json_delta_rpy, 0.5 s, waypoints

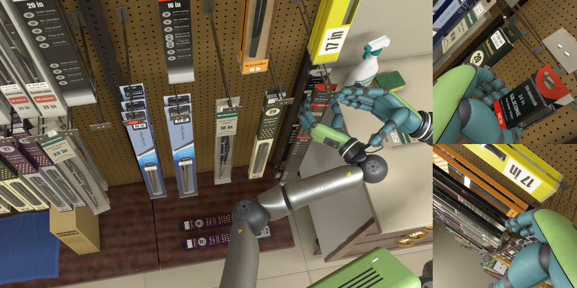R 419 -120 1485, -23 96 18, 97 21 10, 96, tips 15 -12 123, 21 106 124, 4 106 125, -13 107 122, -28 104 102. L 594 -148 1248, 98 -17 -5, -17 -99 -1, 47, tips 14 -15 124, 21 -77 125, 4 -77 125, -12 -78 122, -28 -74 109. Camera 54 269 2260, 42 -11 -90, -21 -98 2

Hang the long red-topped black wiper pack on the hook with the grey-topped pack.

{"right": {"position": {"x": 0.0, "y": 0.5, "z": 0.1}}, "left": {"position": {"x": 6.3, "y": 0.7, "z": -2.0}, "rotation": {"roll": 0.0, "pitch": 0.0, "yaw": 2.1}, "grip": 0.34, "thumb": {"thumb_x": 2.2, "thumb_y": -11.0, "thumb_z": -1.0}, "index": {"index_x": 0.0, "index_y": 4.3, "index_z": 0.0}, "middle": {"middle_x": 0.3, "middle_y": 3.9, "middle_z": -0.9}, "ring": {"ring_x": 0.0, "ring_y": 1.2, "ring_z": -0.1}, "little": {"little_x": 0.1, "little_y": 0.1, "little_z": 0.0}}}
